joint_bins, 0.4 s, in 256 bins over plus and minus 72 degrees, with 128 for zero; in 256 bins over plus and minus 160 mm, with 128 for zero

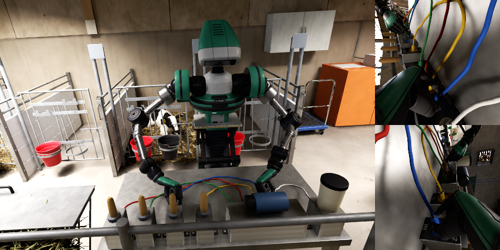R joints 27 59 -46 86 122 -33 -124, 527 -253 56, 66 11 -74, -1 99 14, 5, tips 16 33 124, 15 60 126, 7 45 62, -10 43 56, -22 42 51. L joints 23 42 -40 99 54 -43 -76, 523 152 55, 67 12 -74, 0 99 15, 6, tips 9 -30 124, 16 -56 125, 7 -46 62, -10 -43 56, -22 -42 51. Torso joints 351. Base. Camera 1268 -178 771, -91 -1 -41, 2 100 -5

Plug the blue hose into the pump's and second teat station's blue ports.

131 124 129 122 128 121 124 0 128 128 128 128 128 128 128 128 128 128 128 128 128 128 128 119 124 133 131 102 136 145 0 127 128 128 128 128 128 128 128 129 128 128 128 128 128 128 128 128 128 128
